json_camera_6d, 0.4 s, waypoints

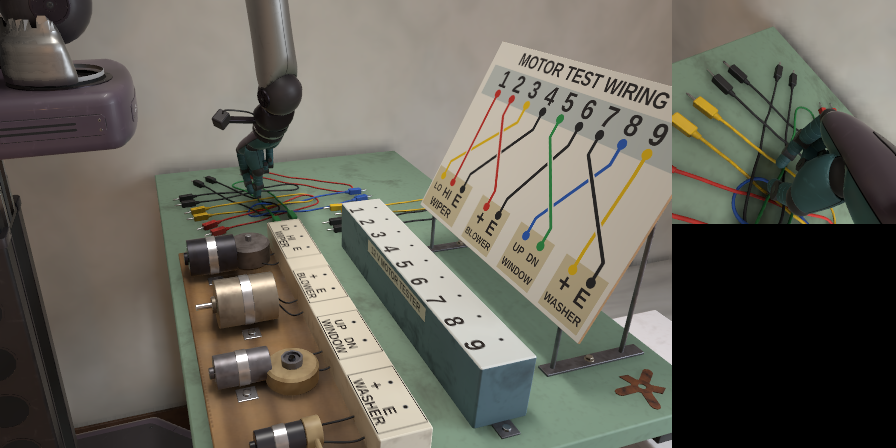R -164 -69 1189, 2 92 39, -52 -32 79, 5, tips 15 32 125, 16 61 126, 6 44 75, -10 40 67, -21 39 60. Base. Camera 489, 0 -90 -43
{"arm": {"position": [-0.164, -0.069, 1.189], "rotation": [-0.854, 0.216, -0.473, -0.520, -0.321, 0.792], "gripper": 0.005, "thumb": [0.015, 0.032, 0.125], "index": [0.016, 0.061, 0.126], "middle": [0.006, 0.044, 0.075], "ring": [-0.010, 0.040, 0.067], "little": [-0.021, 0.039, 0.060]}, "base": [0.000, 0.000, 0.000]}

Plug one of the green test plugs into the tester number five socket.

{"arm": {"position": [-0.164, -0.049, 1.203], "rotation": [-0.854, 0.222, -0.471, -0.510, -0.172, 0.843], "gripper": 0.005, "thumb": [0.015, 0.032, 0.125], "index": [0.015, 0.061, 0.126], "middle": [0.006, 0.044, 0.074], "ring": [-0.010, 0.040, 0.066], "little": [-0.021, 0.039, 0.060]}, "base": [0.000, 0.000, 0.000]}
